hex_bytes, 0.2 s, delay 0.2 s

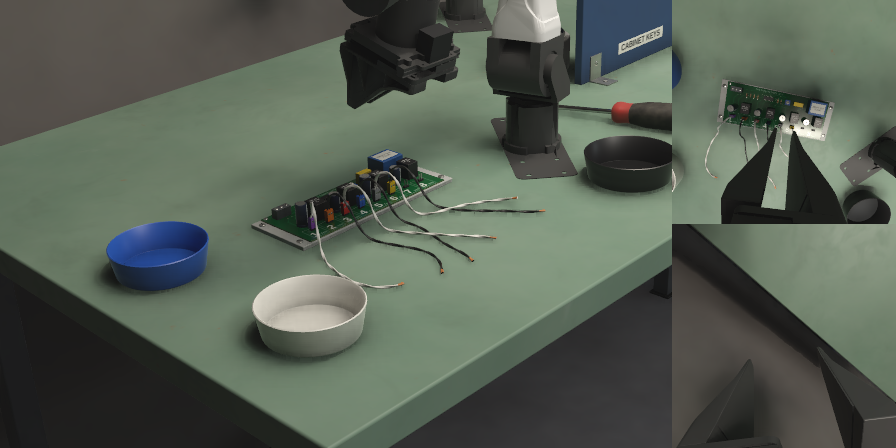R -55 376 1782, 0 100 2, 9 2 -100, 75. L 0 378 1107, -18 96 19, 73 0 69, 18. Camera 503, -3 43 90, 100 7 0

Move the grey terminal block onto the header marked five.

8008008008008008000008048027FE800800800C1F
